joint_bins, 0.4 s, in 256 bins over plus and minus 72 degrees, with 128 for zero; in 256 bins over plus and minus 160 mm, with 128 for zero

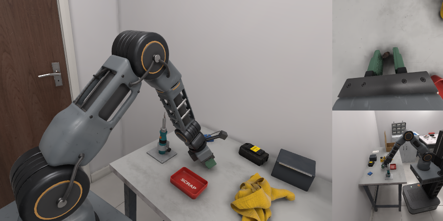R joints 14 36 112 -89 17 115, 551 -175 844, 42 -40 -81, -69 -72 0, 26. Torso joints 466. Base. Camera -60 -319 1317, 79 47 -40, 53 -84 7

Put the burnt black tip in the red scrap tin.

128 128 128 128 128 128 5 128 128 128 128
